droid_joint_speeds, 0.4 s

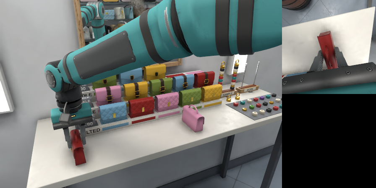R joints -31 8 104 0 68 30, 621 333 54, 0 0 -100, 0 100 0, 32. Base. Camera 77 345 436, 84 -37 -40, -41 -91 -1

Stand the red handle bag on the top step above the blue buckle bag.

[0.01, -0.02, -0.05, 0.00, 0.07, -0.01, 1.00, 0.000, 0.000, 0.000]
